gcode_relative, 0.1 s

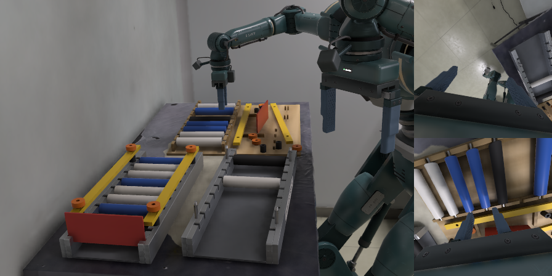R 380 -451 108, -1 1 -100, -36 -93 -1, 42. L 355 459 309, -1 0 -100, 35 -93 0, 110. Base. Camera 708 1145 590, -15 -93 -35, -98 19 -6

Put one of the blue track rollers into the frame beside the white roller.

T1 G91 G1 X1.1 Y-24.3 Z-0.7 A-0.2 B-0.1 C0.2 S41.6
